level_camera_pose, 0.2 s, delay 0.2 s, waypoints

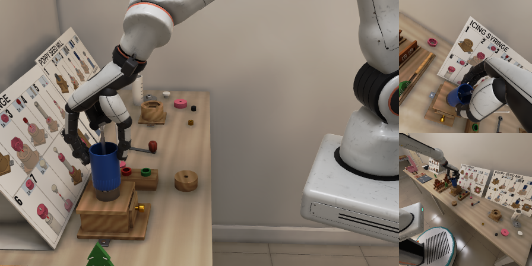R -187 424 742, 13 99 -3, -98 13 14, 53, tips 21 32 177, 34 106 178, 9 107 178, -14 59 80, -31 59 72. Base. Camera 606, 1 45 89, 100 -2 0
R453606436513599497402513514053t500500500i500500500m500500500r500500500l500500500 B500500500

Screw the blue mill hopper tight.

R453606436510599491423513562038t502518496i499492499m500491498r500502499l501500500
